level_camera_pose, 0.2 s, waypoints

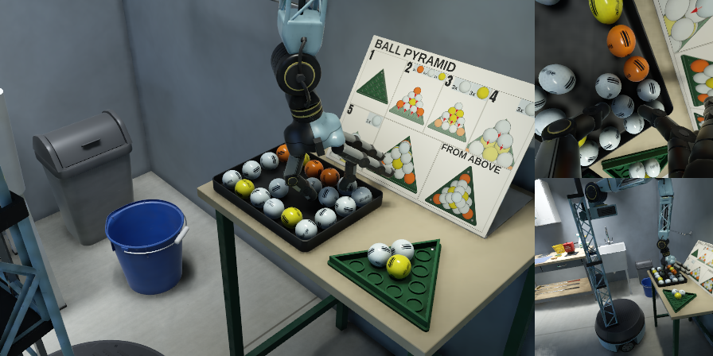R 102 684 976, 23 97 3, 96 -23 15, 47, tips 0 -36 176, 30 124 157, 0 34 178, -30 125 157. Camera 736, -2 56 83, 100 3 0
R526671494523597503596477515047t500500500i500500500m500500500r500500500

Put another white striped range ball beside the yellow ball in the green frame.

R526673494523597503596476514039t500505500m500495500r500499500
